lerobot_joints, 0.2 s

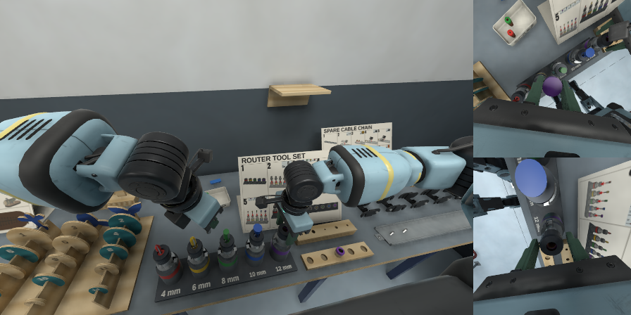R joints 106 51 -108 129 86 -77 165, 333 -204 148, 0 1 -100, 100 5 0, 54. L joints 115 25 -92 126 89 -76 57, 332 14 275, 23 -21 -95, -72 -70 -2, 33. Torso joints 513. Base. Head -10 36. Camera 105 -15 605, 80 -15 -58, -18 -98 0
{"right_j1.pos": 105.6, "right_j2.pos": 50.8, "right_j3.pos": -107.8, "right_j4.pos": 128.9, "right_j5.pos": 85.7, "right_j6.pos": -77.3, "right_j7.pos": 165.1, "right_grip.pos": 49, "left_j1.pos": 114.5, "left_j2.pos": 24.9, "left_j3.pos": -92.1, "left_j4.pos": 126.2, "left_j5.pos": 88.7, "left_j6.pos": -75.9, "left_j7.pos": 57.1, "left_grip.pos": 30, "t1.pos": 513.1, "forward.pos": 0.0, "left.pos": 0.0, "turn_left.pos": 0.0, "pan.pos": -10.3, "tilt.pos": 35.5}

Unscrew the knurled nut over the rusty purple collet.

{"right_j1.pos": 105.6, "right_j2.pos": 50.8, "right_j3.pos": -107.8, "right_j4.pos": 128.9, "right_j5.pos": 85.6, "right_j6.pos": -77.2, "right_j7.pos": 165.2, "right_grip.pos": 49, "left_j1.pos": 114.5, "left_j2.pos": 24.9, "left_j3.pos": -92.1, "left_j4.pos": 126.2, "left_j5.pos": 88.7, "left_j6.pos": -75.9, "left_j7.pos": 57.1, "left_grip.pos": 0, "t1.pos": 513.2, "forward.pos": 0.0, "left.pos": 0.0, "turn_left.pos": 0.0, "pan.pos": -10.3, "tilt.pos": 35.5}
